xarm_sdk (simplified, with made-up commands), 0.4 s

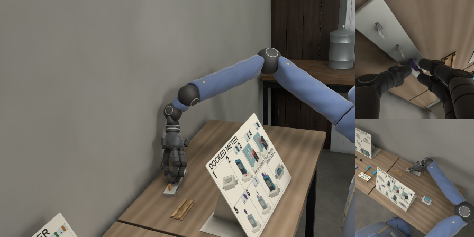R 811 127 45, -15 56 -81, -83 37 41, 12, tips 0 -18 176, 15 16 178, -15 16 178. Base. Camera 168 1326 894, 40 -82 -40, -91 -40 -10
arm.set_servo_cartesian([811.2, 127.5, 44.9, 153.2, 24.1, -125.9])
arm.set_gripper_position(65)
arm.move_thumb(0.0, -17.7, 176.0)
arm.move_index(15.2, 16.3, 178.0)
arm.move_middle(-15.2, 16.5, 178.2)
base.move(0.0, 0.0, 0.0)

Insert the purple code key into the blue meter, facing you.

arm.set_servo_cartesian([811.2, 127.5, 44.7, 153.2, 24.0, -126.0])
arm.set_gripper_position(0)
arm.move_thumb(0.0, -10.2, 176.7)
arm.move_index(15.2, 8.5, 178.1)
arm.move_middle(-15.2, 7.7, 178.4)
